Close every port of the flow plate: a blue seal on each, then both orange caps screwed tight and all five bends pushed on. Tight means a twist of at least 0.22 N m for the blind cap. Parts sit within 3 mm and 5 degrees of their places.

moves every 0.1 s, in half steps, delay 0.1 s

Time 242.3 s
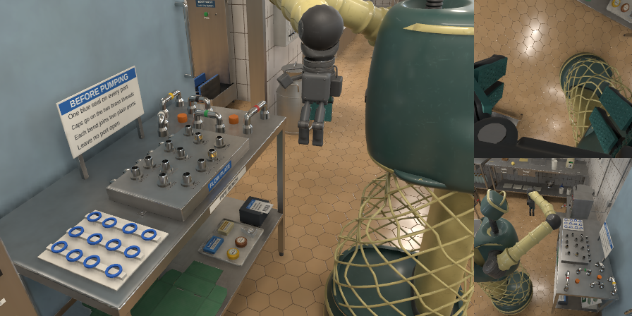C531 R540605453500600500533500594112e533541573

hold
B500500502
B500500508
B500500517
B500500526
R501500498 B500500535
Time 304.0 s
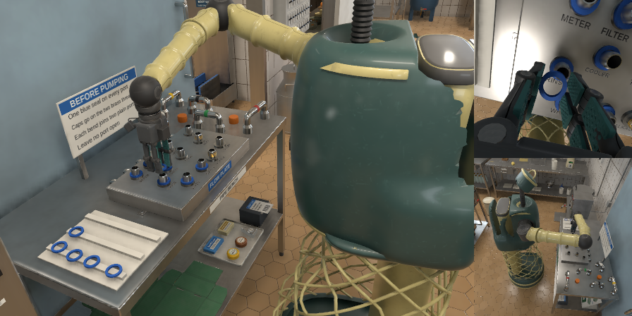C531 R434654510500600499545501589033e485569616

R519500606e579510571
R519500606e582510568
R519502604e582512562
R517510597e576514554
R514520586e566518545
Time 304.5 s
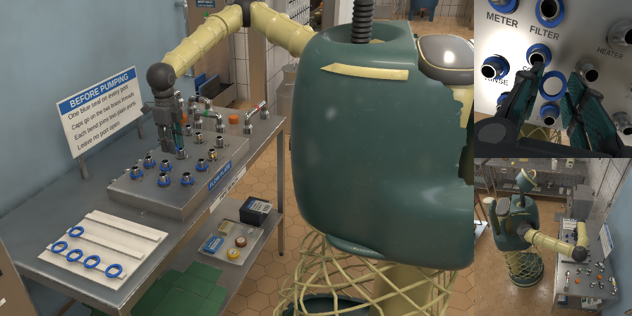C531 R440654542500600499545501589033e512573638

R511530555e541518529
R504532522e513518512
R499520502
R501508498
hold
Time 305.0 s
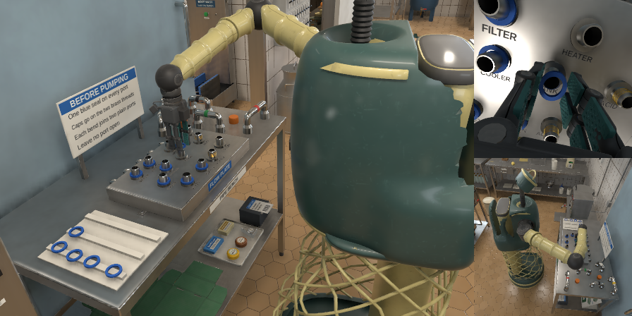C531 R442660552501600499545500589033e517577642

hold
R497506497
R495514496
R497524497
R499530498
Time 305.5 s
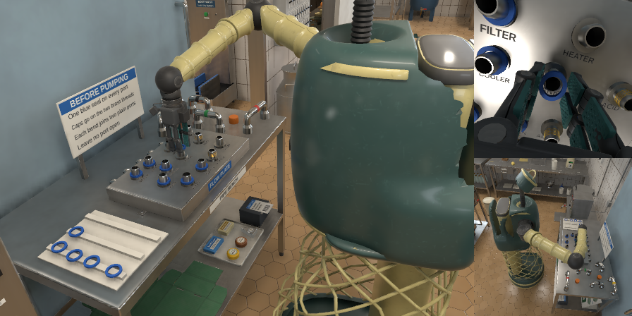C531 R442662552501600500545500589033e516577642

R501530498
R501530498500500500512
hold
R500500500
R502498501
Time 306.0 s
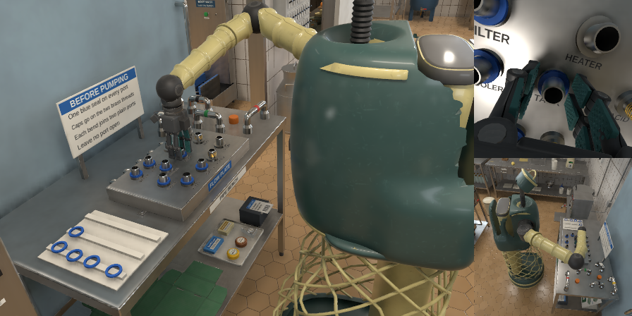C531 R441668551501600500545500589048e515580641

hold
hold
hold
hold
R501484498
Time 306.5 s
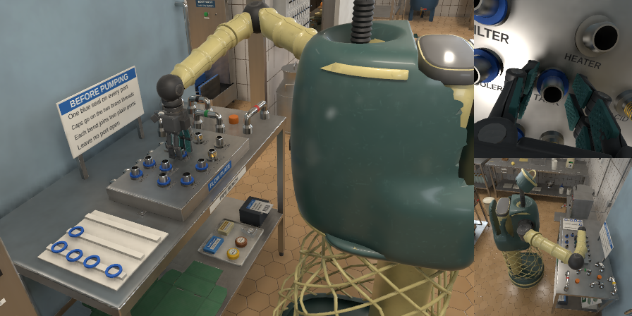C531 R442668552500600500545500589048e515580641

R497464497
R487440486
R478428468500500500505
R458448444e448476464
R443476425e420490445
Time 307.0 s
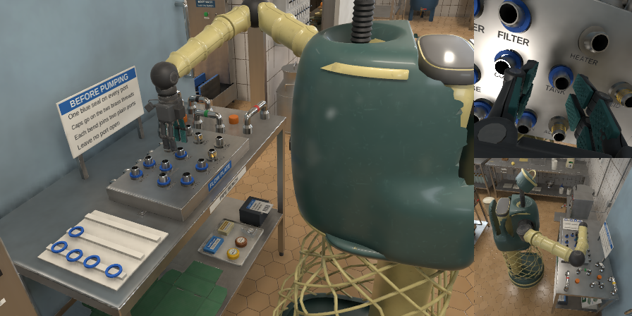C531 R437654545500600500545500589053e510573637

R435496416
R433498416
R436500414
R436502414
R436502414
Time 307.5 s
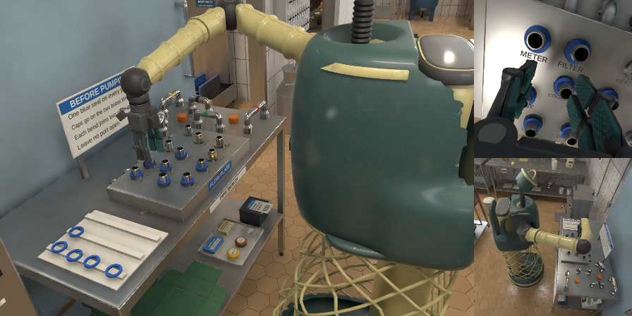C531 R421654525501600500545499589053e491571622

R436500414e431506423
R434500412e432512419
R436500414
R435502416
R435500416
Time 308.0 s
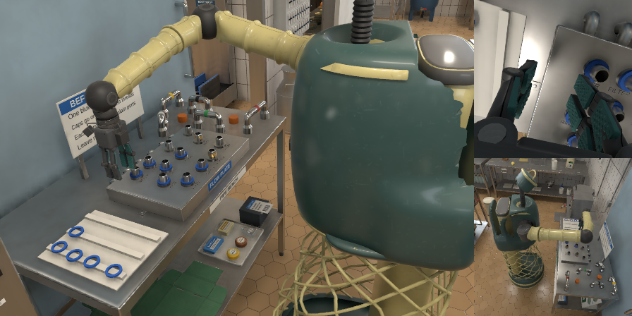C531 R403654502501600500545499589053e472572601

R435500416
R435500416
R435502416
R435504416
R440516422
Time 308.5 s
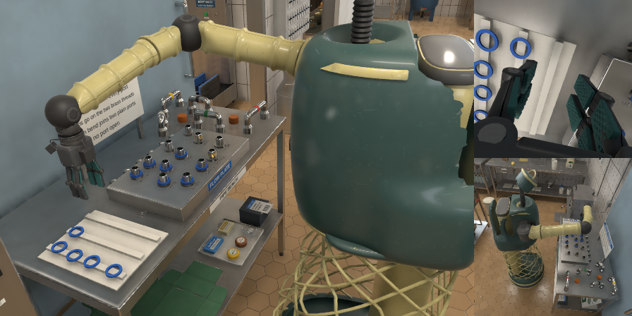C531 R383654477501600500545499589053e455576570

R447536432
R466566459
R487584486
R500574500
R499548502
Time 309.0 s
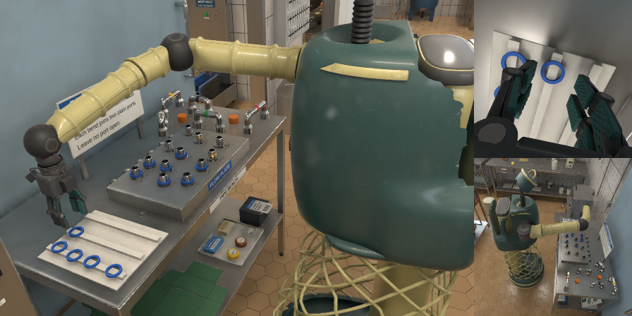C531 R375669467501600500545499589053e450585558

R500524500
hold
R501500502
hold
hold
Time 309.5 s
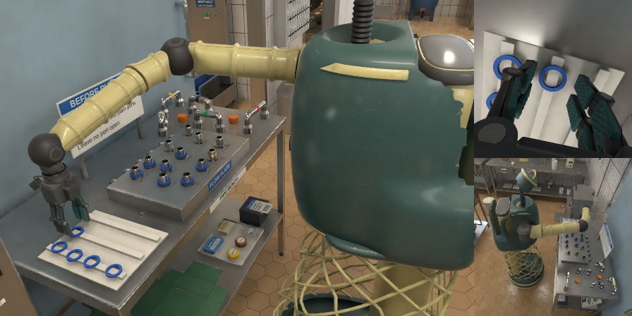C531 R375673467500600500545500589053e450588558

hold
R500504500
R498510499
R499520498
R501526498
R502524501
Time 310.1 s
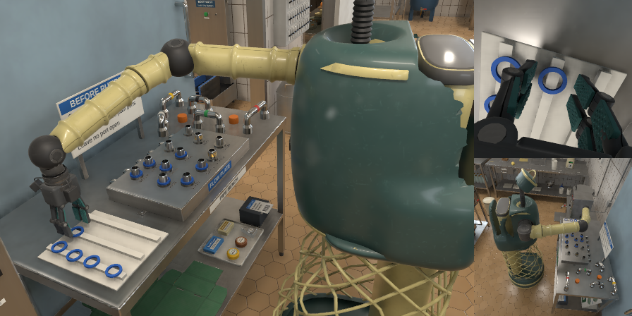C531 R375676467501600500545500589053e450591557

R500516500
R500508500
hold
hold
R500500500500500500482
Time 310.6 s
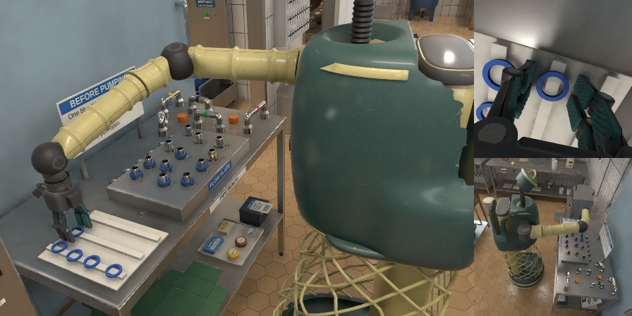C531 R375679467501600500545500589053e450592557

hold
hold
hold
hold
hold
R500482500
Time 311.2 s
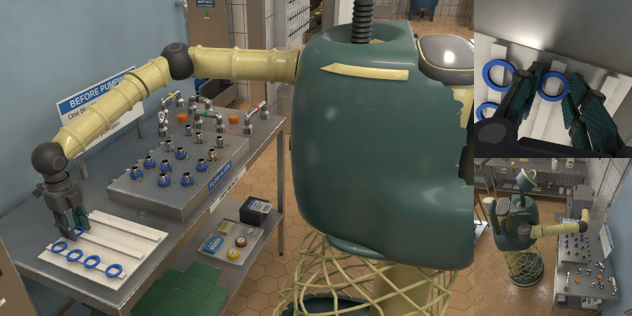C531 R375679467501600500545500589038e450592557

R500462500
R500430500
R503408503
R511404520
R523416542
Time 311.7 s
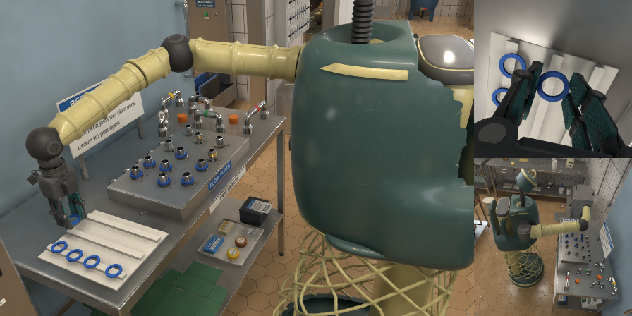C531 R375666468500600500545500589038e451584558

R535446567
R545480586
R553498597
R554502599
R552502599
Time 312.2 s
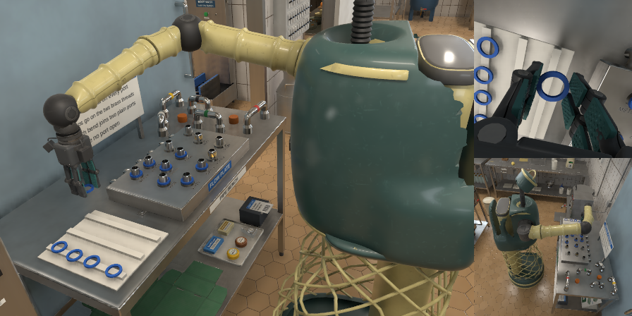C531 R385654486500600500545500589038e459575579

R552500599
R554500599e556500594
R554502599
R552504599
R553502597
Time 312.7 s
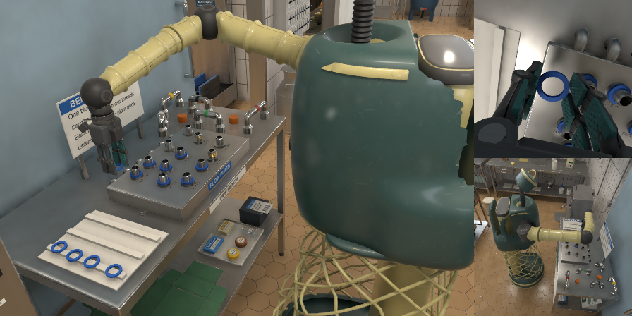C531 R400654512500600500545501589038e474573604

R553500597
R552500599
R552502599
R553502597e581510572
R553502597e584512569
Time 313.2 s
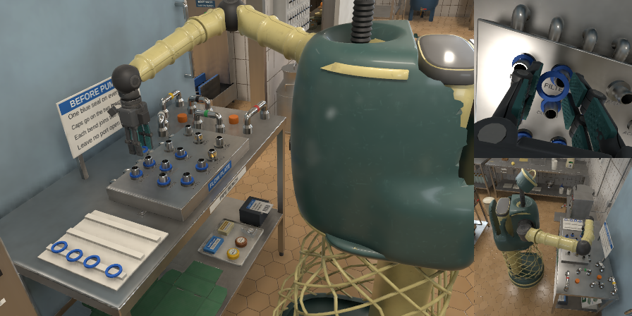C531 R414654538500600499545501589038e494572625

R553502597e586510563
R550510592e582512555
R543520580e572518546
R528530552
R512534522
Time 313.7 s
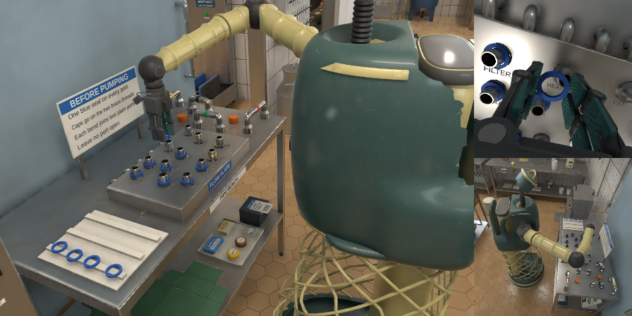C531 R428656563500600499545501589038e517576641

R503522503
R501508498
hold
hold
R496506499
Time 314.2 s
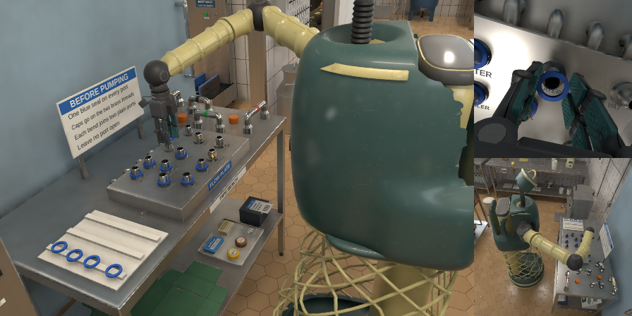C531 R430661566500600500545500589038e519578643

R495514496
R497522497
R499528498
R500528500
R500522500500500500510
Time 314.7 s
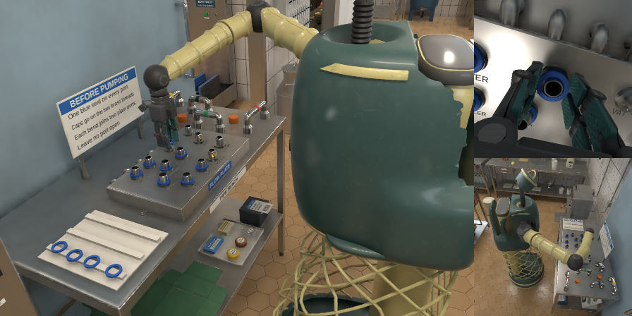C531 R429665566501600500545500589038e517580642

hold
R502502501
hold
hold
hold
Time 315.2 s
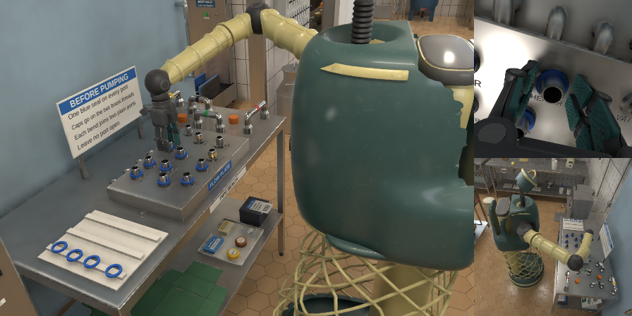C531 R429668566501600500545500589049e517581642

R499482498
R499462496
R496440480
R491430460500500500505e480474484
R483448430
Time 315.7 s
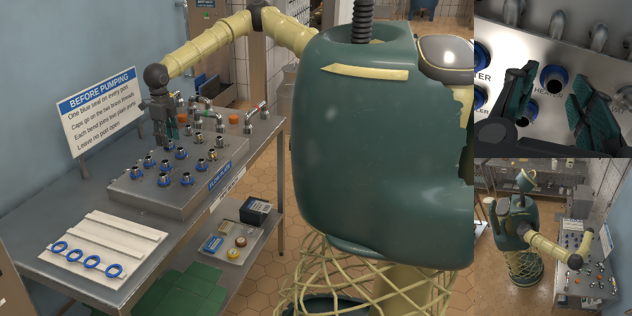C531 R429661565500600500545500589049e517578642

R476478405
R473496394
R473500394
R475500393e424496440
R475500393e425502436
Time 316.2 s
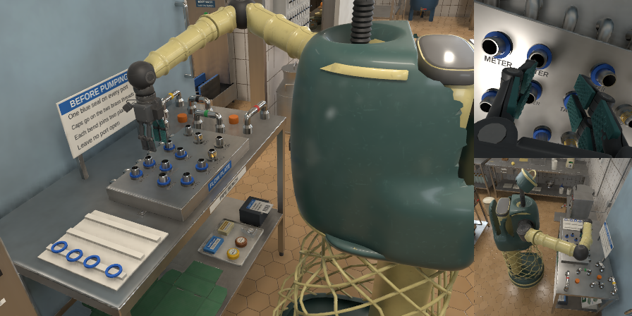C531 R422654541501600500545499589054e500572630

R474500392
R474498392
R475498393
R475500393
R475500395499500502500
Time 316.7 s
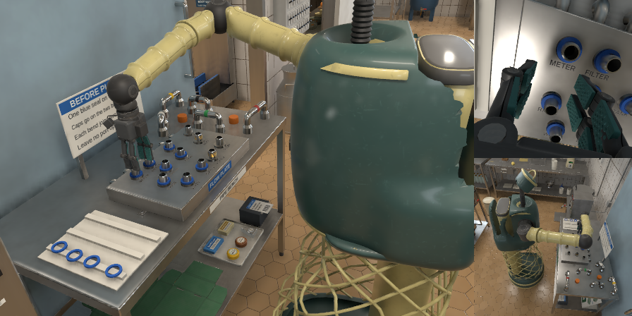C531 R415654512501600500545499589054e480571610

R476500397e444508421
R477500395e447508418
R474500396
R473498394
R475500395
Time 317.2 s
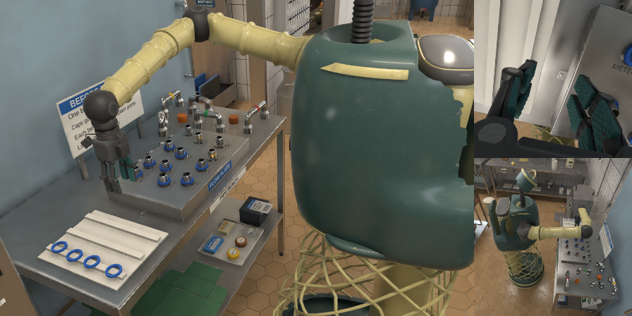C531 R408654484501600500545499589054e464571587

R474500396
R475500395
R475500395
R475502395
R477516401
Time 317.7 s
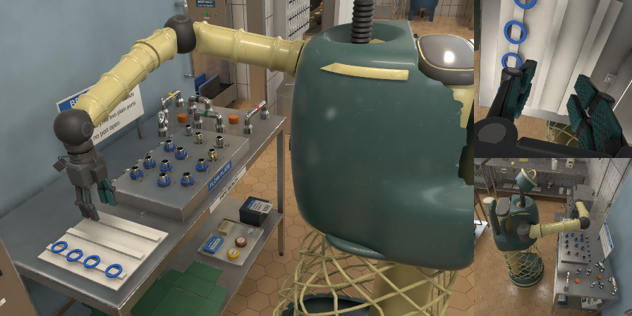C531 R400654453501600501545499589054e452574555

R479534415
R487564446
R494584479
R498574499
R501550502
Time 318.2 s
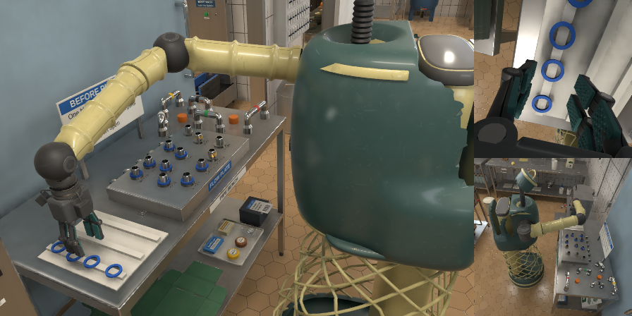C531 R396666437501600501545499589054e448582542

R500522500
hold
hold
hold
R501500502
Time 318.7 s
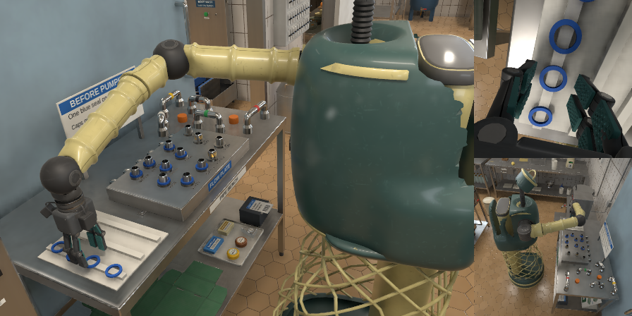C531 R396673437500600500545500589054e448586542

hold
R500504500
R500510500
R500520500
R500526500
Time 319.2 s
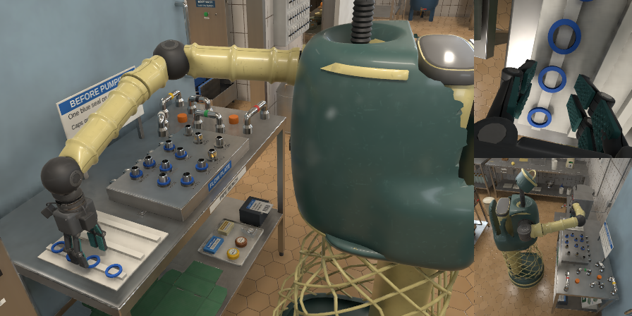C531 R396674438500600500545500589053e448586542

R500524500
R502518501
R502510499
hold
hold
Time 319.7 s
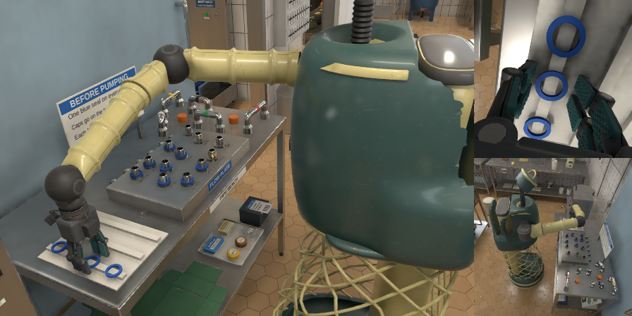C531 R396680438500600500545500589054e447589541

R500498500500500500482
hold
R500500500
hold
hold
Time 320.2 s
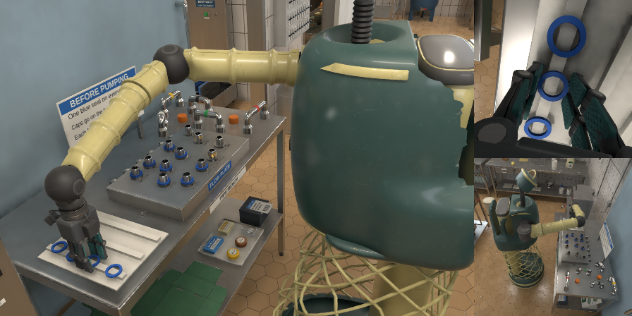C531 R396679437500600500545500589036e447589541

hold
R500484500
R500464500
R500434500
R501412502
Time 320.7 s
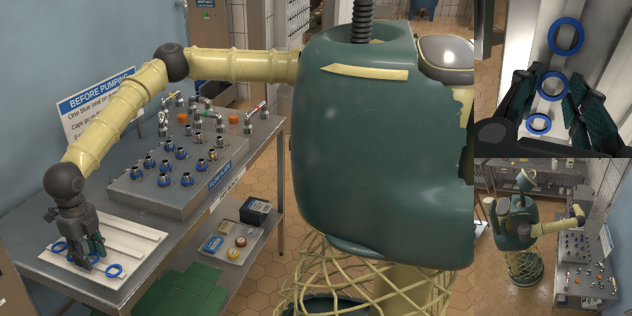C531 R396674437500600500545500589038e448585542

R510404515
R521412533
R537446559
R552476578
R558494586
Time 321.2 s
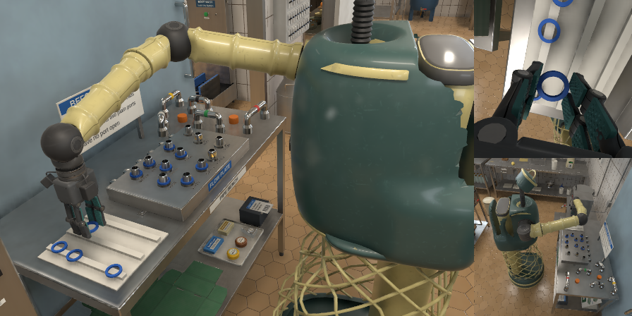C531 R401655445500600500545500589038e451574552

R561498591
R561502591
R560502593
R561502591e541496595
R561502591e544498592
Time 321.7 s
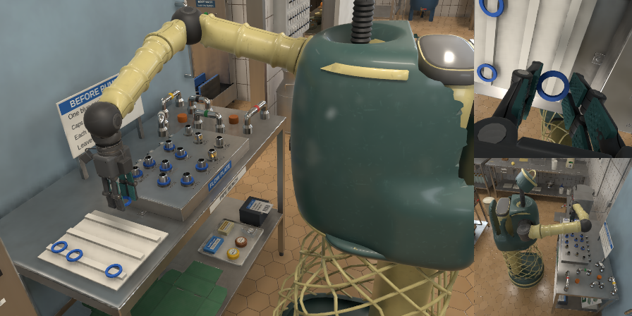C531 R419654471499600500545501589038e462569583

R561502591e549494589
R561500591e553496589
R559502590
R559502590
R559500590
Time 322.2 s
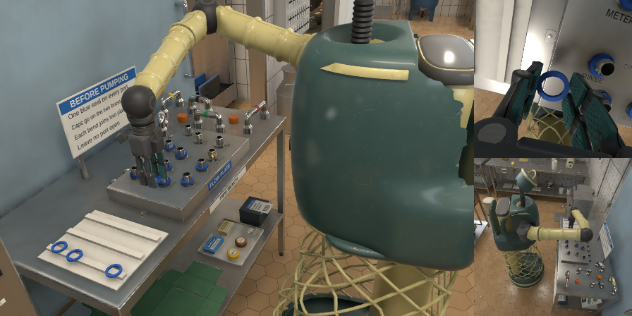C531 R433654492499600500545501589038e474568602

R561500589
R561502589
R561502591e582512583
R561502591
R559502590
